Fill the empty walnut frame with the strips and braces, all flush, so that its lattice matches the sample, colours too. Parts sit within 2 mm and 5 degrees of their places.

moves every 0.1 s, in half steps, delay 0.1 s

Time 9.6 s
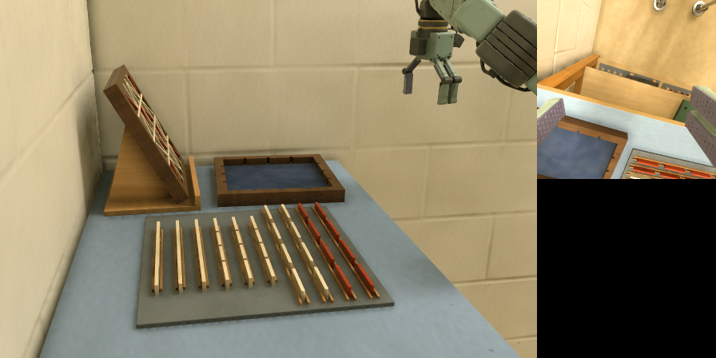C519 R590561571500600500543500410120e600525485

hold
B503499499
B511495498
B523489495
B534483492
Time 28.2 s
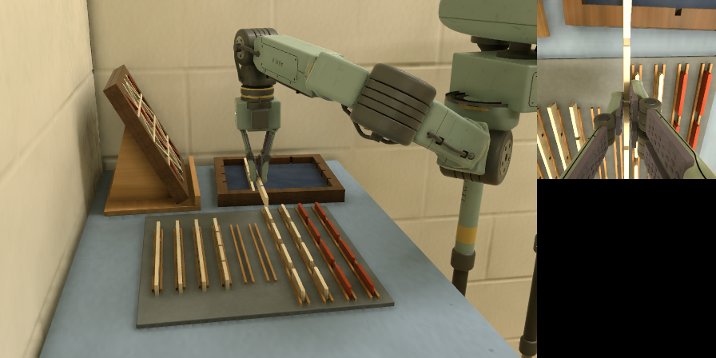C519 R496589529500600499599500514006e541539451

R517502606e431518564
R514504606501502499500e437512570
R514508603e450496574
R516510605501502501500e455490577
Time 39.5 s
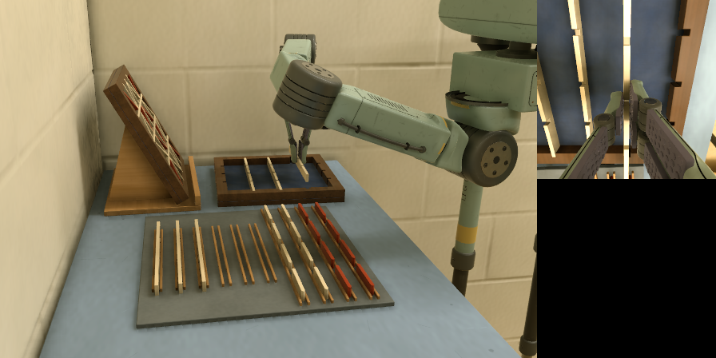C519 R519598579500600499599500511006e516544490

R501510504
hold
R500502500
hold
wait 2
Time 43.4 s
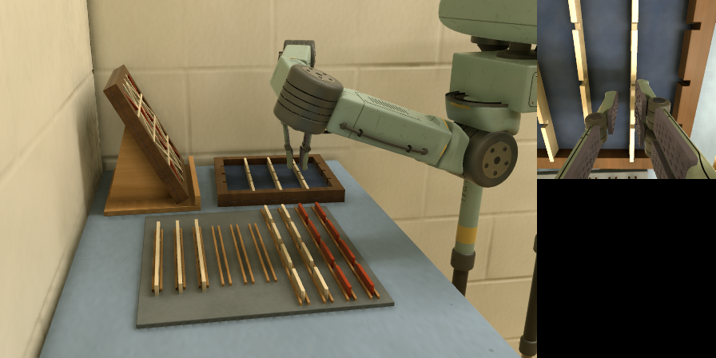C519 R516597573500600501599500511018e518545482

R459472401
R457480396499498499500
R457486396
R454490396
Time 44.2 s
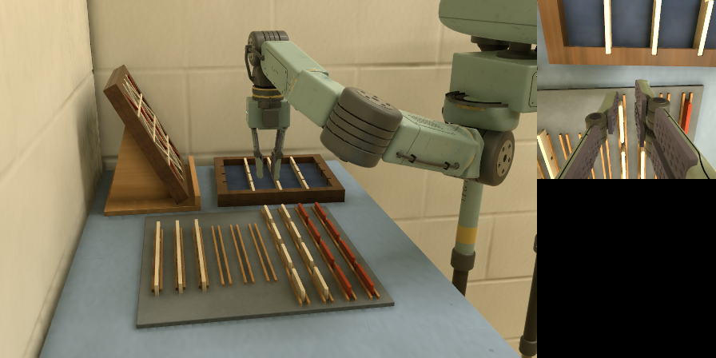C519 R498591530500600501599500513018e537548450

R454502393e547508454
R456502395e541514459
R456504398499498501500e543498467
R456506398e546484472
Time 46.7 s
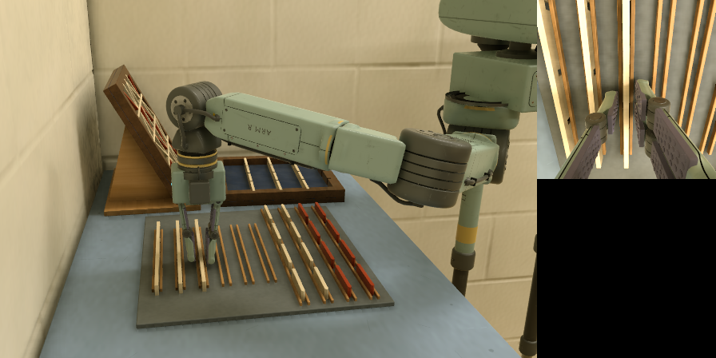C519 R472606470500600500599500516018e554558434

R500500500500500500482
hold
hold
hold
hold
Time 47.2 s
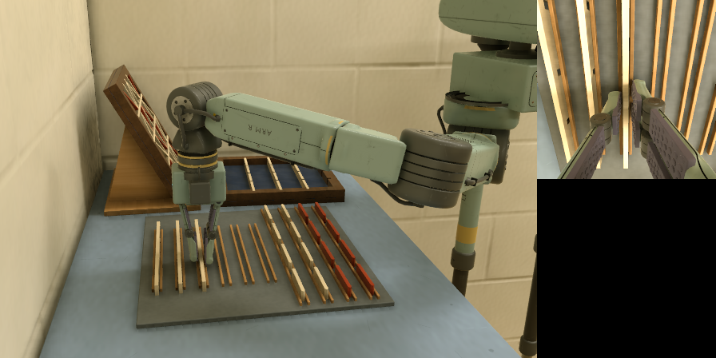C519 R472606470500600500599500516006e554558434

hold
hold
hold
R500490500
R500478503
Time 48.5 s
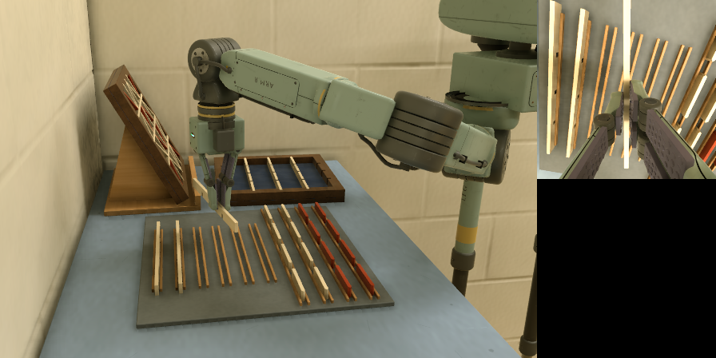C519 R480589495500600499589501545006e549544442

R531472606503462500500
R533474608501462501500
R534480609500462500500e463478545
R534484609501462499500e454492548
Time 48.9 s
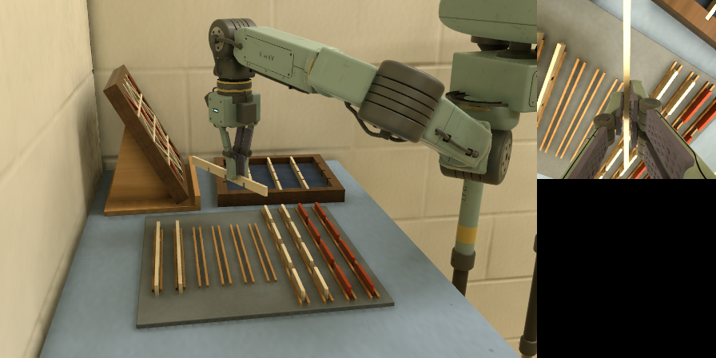C519 R487583517499600499574501567006e543536451

R533494608501462499500e447506549
R531500609501460501500e446506556
R531508609501462501500e451500562
R531514609503462500500e448508567
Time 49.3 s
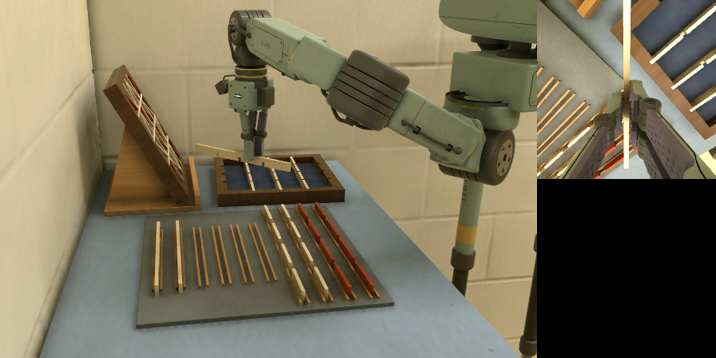C519 R493582537500600499555501583006e535537459

R531520606501462499500e451506570
R531524606500462500500e451512576
R533528605501462501500e454518579
R533530608503462500500e461510583
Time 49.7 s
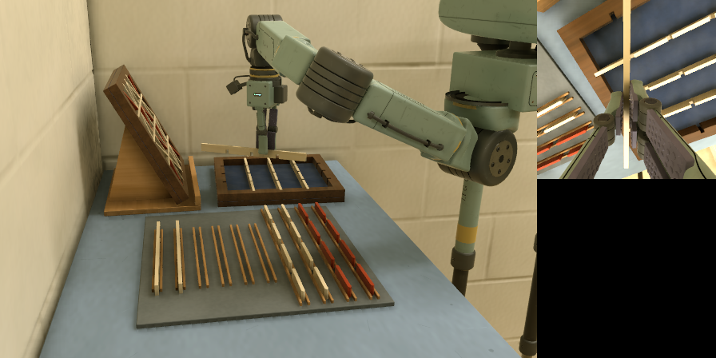C519 R500586562500600499528501596006e522539479

R531532606503462500500e464514586
R531530604501464501500e465524590
R527532591501468501500e474522582
R522528574500474500500
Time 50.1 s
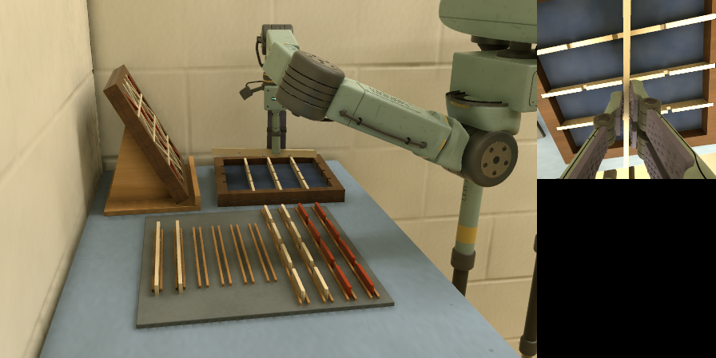C519 R507593584500600499502501600006e515542497

R515524550501480501500
R508522531501488501500
R504516516
R501510507501498499500
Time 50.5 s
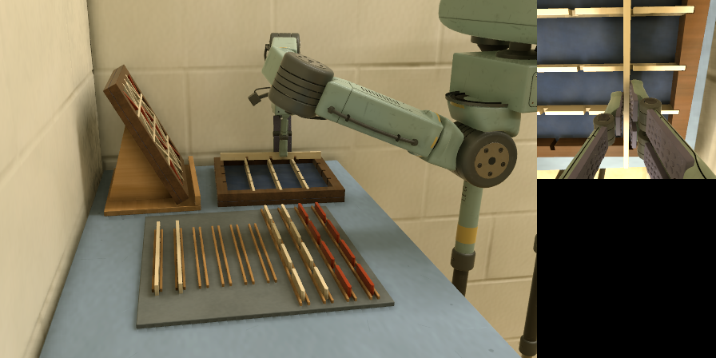C519 R510598594499600499490501599006e514543504

hold
hold
hold
hold
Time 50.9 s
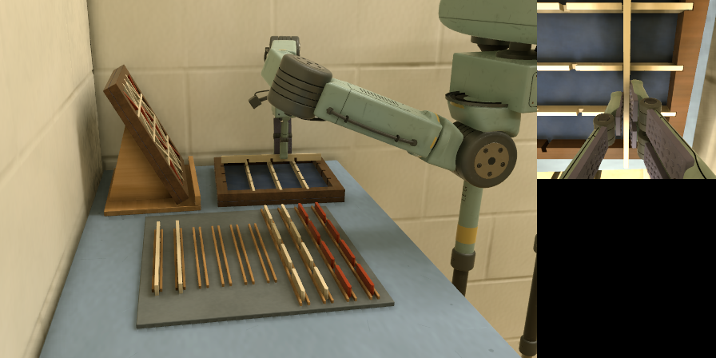C519 R510599594500600500489500599006e514543504

hold
R497504497500500503500
R496508496499500504500
R497510497499498504500
R499510499
R500508503
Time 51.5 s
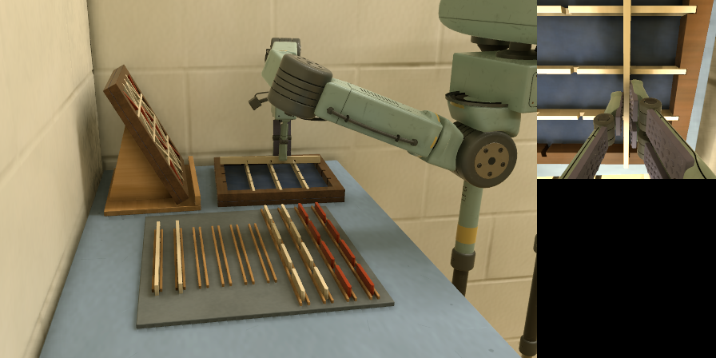C519 R510600594498600499488500599006e514543504

R500506503
R503506503500502500500
R504504501500502497500
R504504499501500496500
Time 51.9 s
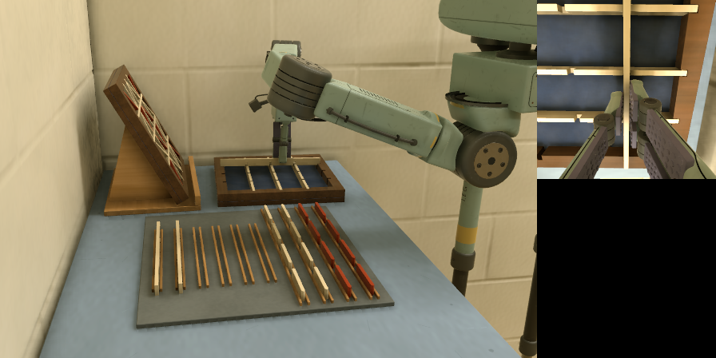C519 R510602594498600499489500599006e514544504

R501504496
R500508497
R497512500
R500512500
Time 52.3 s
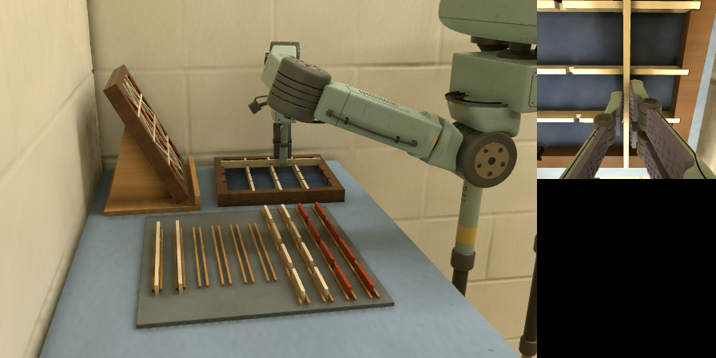C519 R510603594500600500489500599006e514545504

R501508499
R501508499
R500510500
R500510500
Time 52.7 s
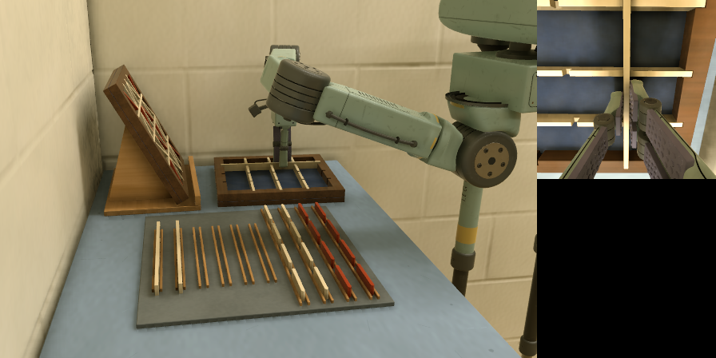C519 R510605594499600500489500599006e513546503

R500508500
hold
hold
R500506500500500500512
hold
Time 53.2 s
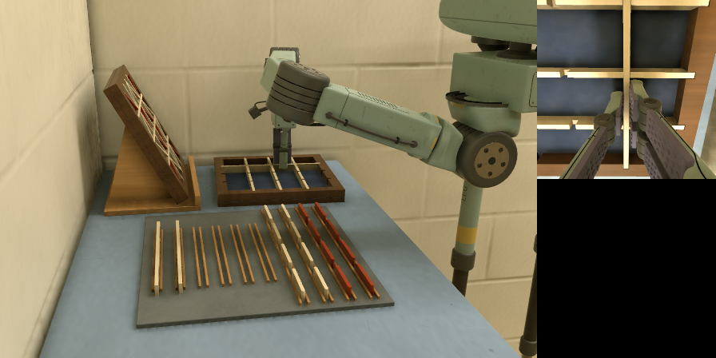C519 R510605594500600500489500599006e513546504

hold
hold
R500498500
hold
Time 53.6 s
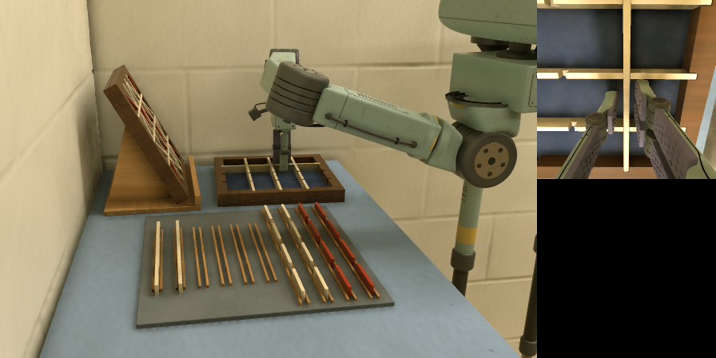C519 R510606594500600500489500599018e513546504

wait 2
R500490500
R499478496500502500500
R493466482500506500500
R485460462500514500500
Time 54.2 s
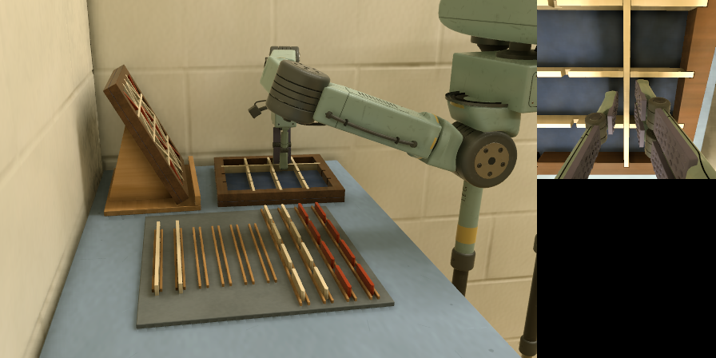C519 R510603593500600500490500599018e514544502

R475460432500524500500
R467464409499532499500
R462472395499536499500
R460480391499538499500e519520411
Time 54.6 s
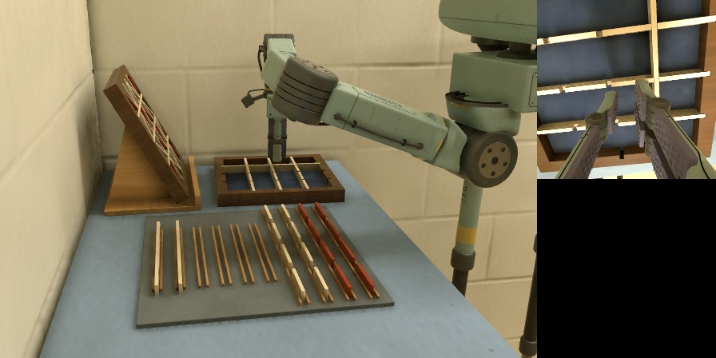C519 R504595578500600500508500600018e517544487

R460486391500538500500
R460490394499536501500
R460492391497538500500
R459494392499538499500
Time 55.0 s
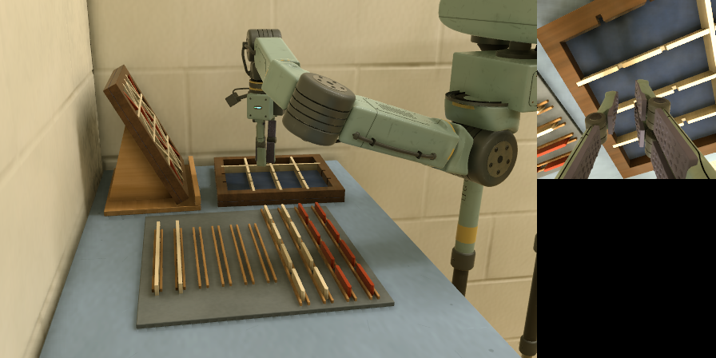C519 R497592559499600501531500595018e521548473

R460496391499538499500e546498430
R462496392499538501500e547494437
R460498391499538501500e546500441
R460500394500538500500e546494450
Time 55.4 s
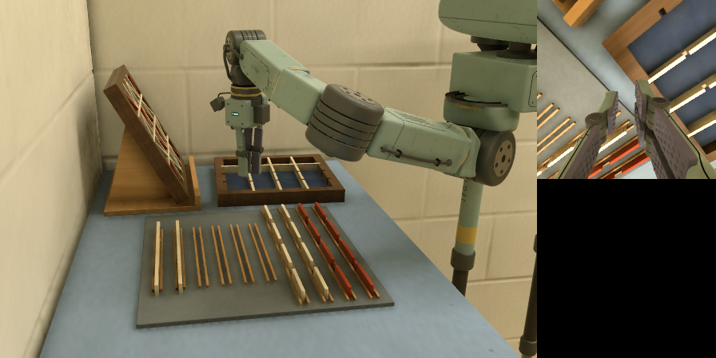C519 R488591533499600500558500581018e532550455

R460502394499538499500e544496454
R462502392497538500500
R460506391499538501500e537504464
R460508394499538501500e537494469
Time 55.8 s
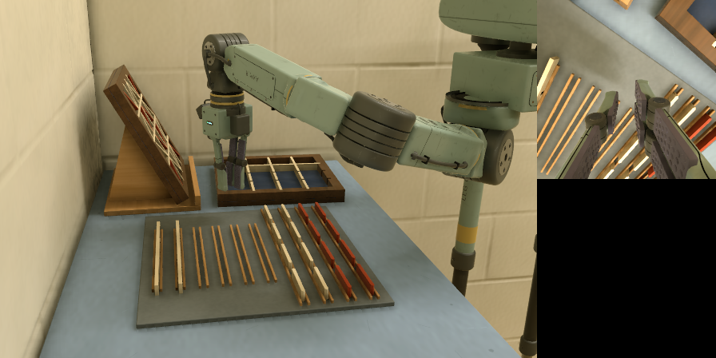C519 R479592511500600500578500563018e541550446

R462508395500538500500e531498475
R460510394500538500500e520518478
R460516391499538501500e514524480
R462518395499536501500
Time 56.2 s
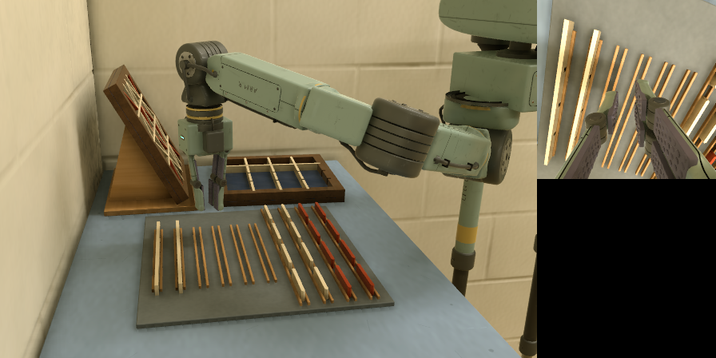C519 R472593492500600501590499543018e545551442

R467520409499532501500e511510489
R472522426499526501500e511492494
R481524449499518501500e504490499
R488520470499512501500
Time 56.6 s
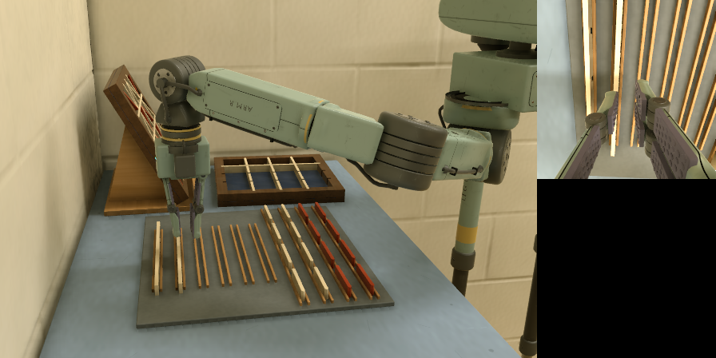C519 R464598471500600500598500520018e547553439

R493516487
R497510494
hold
R500502500
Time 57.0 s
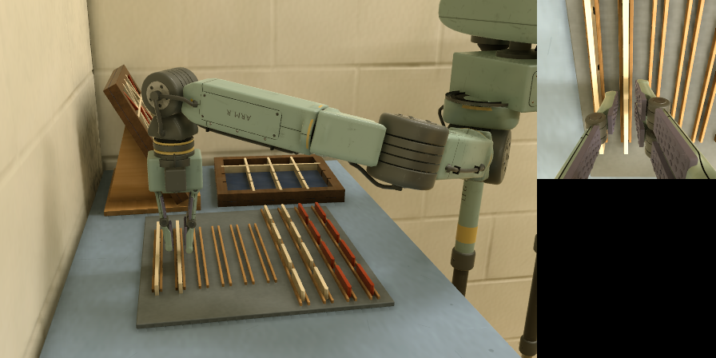C519 R463601468500600500599500516018e548554439

hold
hold
R500514500
R499528501
R499530501
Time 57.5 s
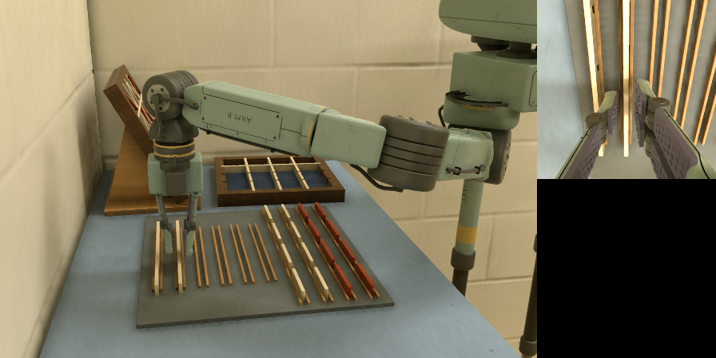C519 R463604468500600500599500516018e548555439

R500520500
hold
hold
R500500500
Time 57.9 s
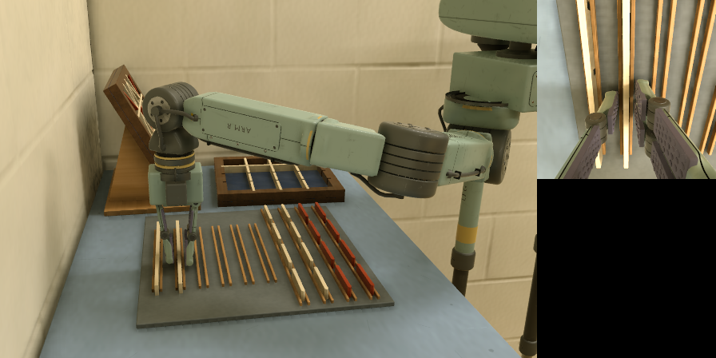C519 R463606468500600500599500516018e548557438

R500500500499500499482
hold
hold
hold
hold
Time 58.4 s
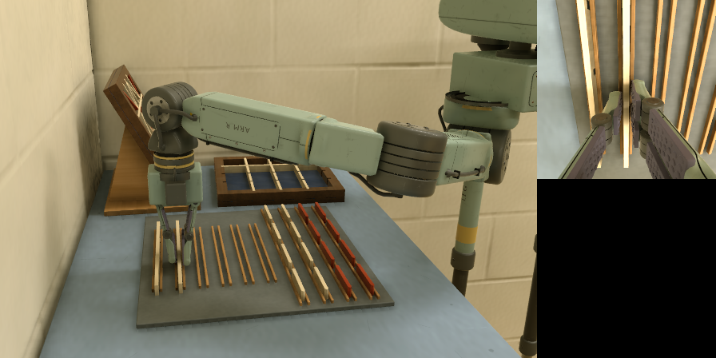C519 R463606468500600499599500516006e547556438

hold
hold
hold
R500490500
R500478503
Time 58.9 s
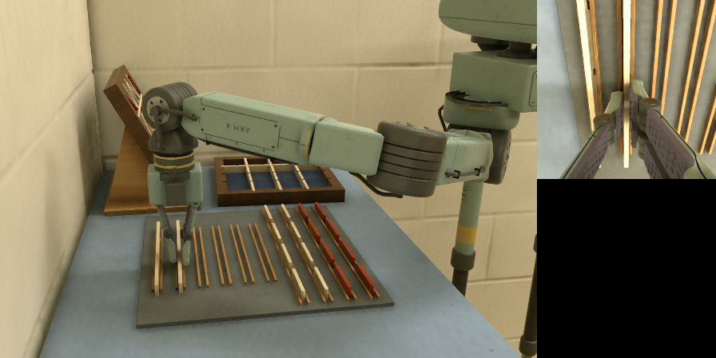C519 R463606468500600499599500516006e547556439

R506462514501496501500
R514454528500488500500
R528450554500478500500
R540448575500470500500
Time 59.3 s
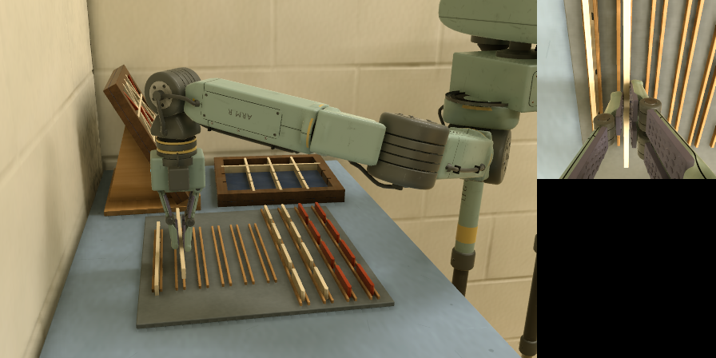C519 R465598472500600499598500522006e548551440

R550454585501464499500
R554460587501462499500
R557464587501460499500
R559466585501462499500
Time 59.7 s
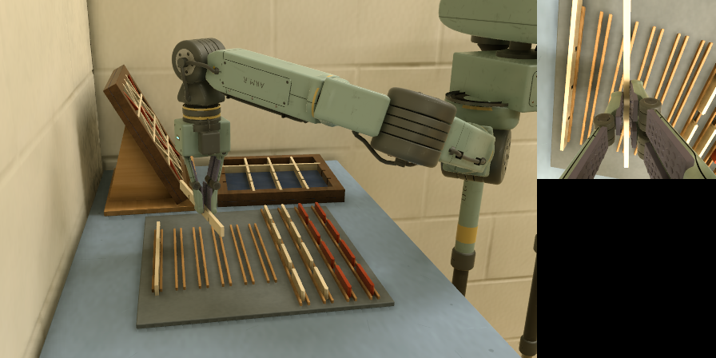C519 R475589490499600499589501545006e550543441

R559470585501462499500
R556476585501462499500
R551480590501462499500e481490518
R550486594501462499500e473494524
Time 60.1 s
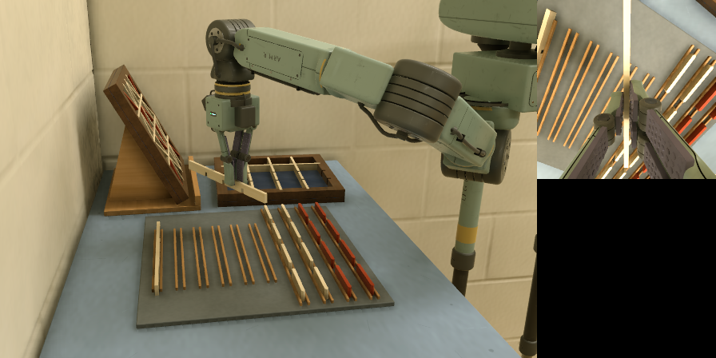C519 R487583507500600499573501568006e549536445

R544494594501462499500e464500529
R539500597501462499500e457500536
R536508602501462499500e444512543
R531516604500462500500e443510550
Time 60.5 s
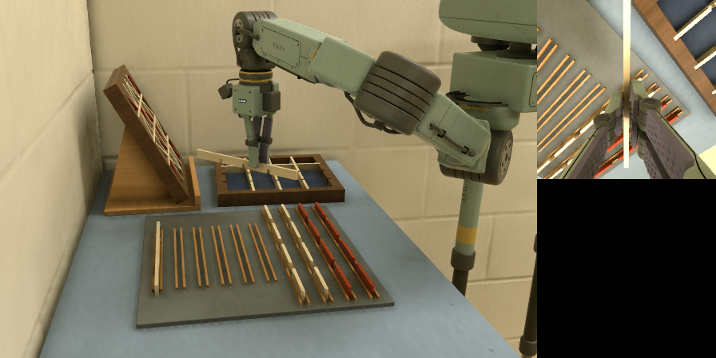C519 R496582527500600499552500585006e540537453

R529520604501462501500e441514557
R526524604501462501500e441514563
R524528602501462499500e447508569
R524530602501464499500e444518574
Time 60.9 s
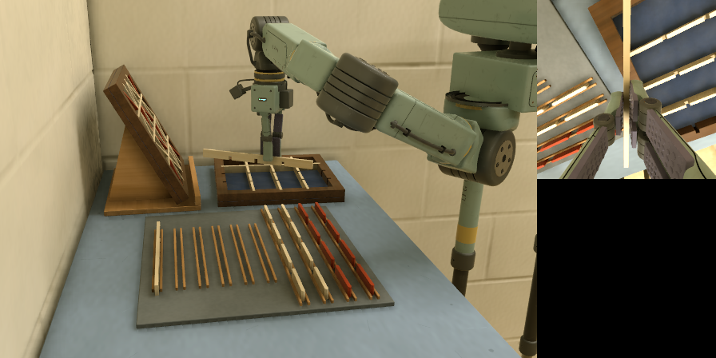C519 R502587549500600499527501596006e529539466

R527530605501464501500e450514580
R529532601501464501500e460506579
R525530585501468501500e465514570
R522528568503474500500e468526556
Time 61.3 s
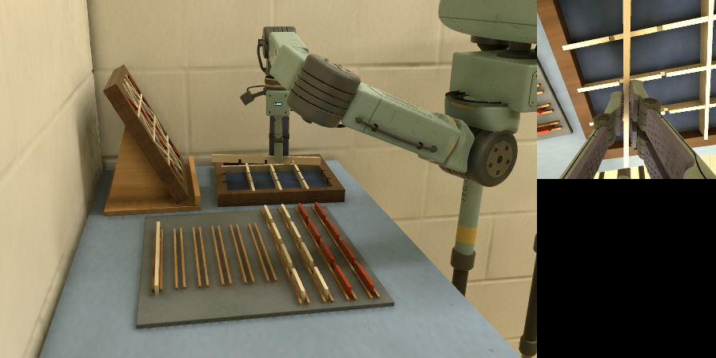C519 R508593570501600499502501600006e519541483

R516526545501480499500e478522541
R511522528500488500500
R506516514501494501500
R501510504
